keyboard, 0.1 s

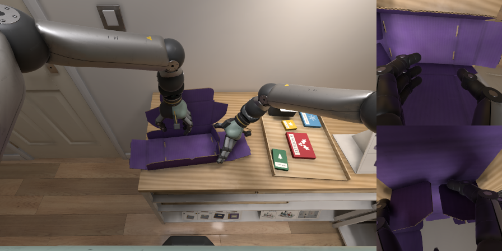R 116 676 413, -57 80 -18, 19 -8 -98, 126, tips 0 -90 135, 23 22 145, 0 85 139, -23 92 135. L -51 559 413, -1 100 -1, -99 -1 -11, 59, tips 0 39 145, 23 -38 147, 0 -38 147, -23 -38 147. Base. Head 0 53. Camera 1506, 0 80 60, 100 0 0

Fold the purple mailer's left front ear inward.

L> a4 s2 i1 e2 x8 thumb 0 -4 0 index 0 4 0 middle 0 4 0 ring 0 4 0
